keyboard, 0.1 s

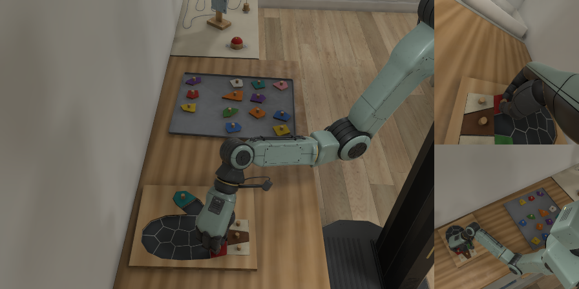R 12 1010 650, -1 100 -3, -48 -3 -88, 1, tips 19 42 149, 21 70 150, 8 53 86, -13 49 76. Base. Camera 1046, 1 70 72, 100 -1 0

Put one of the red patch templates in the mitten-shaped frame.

> z2 index 0 2 0
